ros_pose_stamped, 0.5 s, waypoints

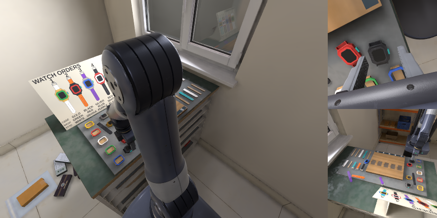R 364 -30 925, -2 -1 -100, -100 9 2, 53. Base. Head -43 46. Camera -1 98 1530, 50 -48 -72, -69 -73 0
pose: {position: {x: 0.3638, y: -0.0297, z: 0.9252}, orientation: {x: 0.674, y: -0.739, z: -0.001, w: 0.011}}
gripper: {position: 0.0527}
base: {forward: 0.0000, left: 0.0000, turn_left: 0.000}
head: {pan: -0.759, tilt: 0.808}

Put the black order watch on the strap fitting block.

pose: {position: {x: 0.3729, y: -0.0133, z: 0.9206}, orientation: {x: 0.670, y: -0.742, z: -0.002, w: 0.000}}
